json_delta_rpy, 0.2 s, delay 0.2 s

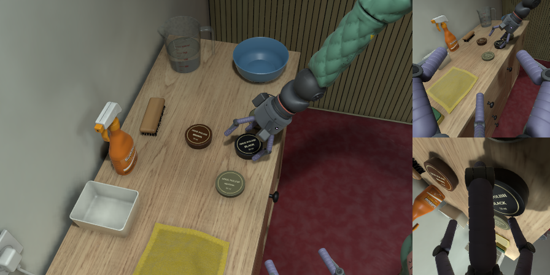R 554 -369 840, 64 17 -75, -72 -19 -66, 102. L 437 37 1033, 44 -89 -14, -84 -46 28, 102. Camera 497 331 1754, 13 -61 -78, -99 -14 -6

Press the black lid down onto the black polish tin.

{"right": {"position": {"x": -0.6, "y": -0.2, "z": 0.2}, "grip": 0.60}}
